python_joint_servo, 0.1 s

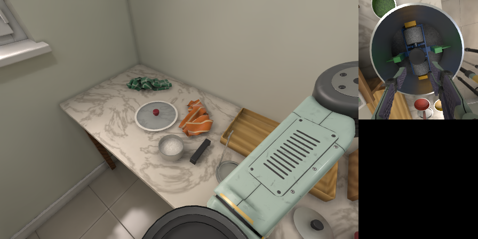R joints 31 113 77 92 66 101 0, 295 -496 1028, -1 -1 -100, -79 61 0, 52. Torso joints 619. Base. Camera 234 19 1349, 67 17 -73, 24 -97 0
arm.servo_j([0.544, 1.976, 1.335, 1.599, 1.145, 1.763, -0.006])
arm.gripper.move(0.052)
torso.move(0.619)
base.move(0.000, 0.000, 0.000)

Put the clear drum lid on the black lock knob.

arm.servo_j([0.391, 1.978, 1.252, 1.722, 1.104, 1.784, 0.023])
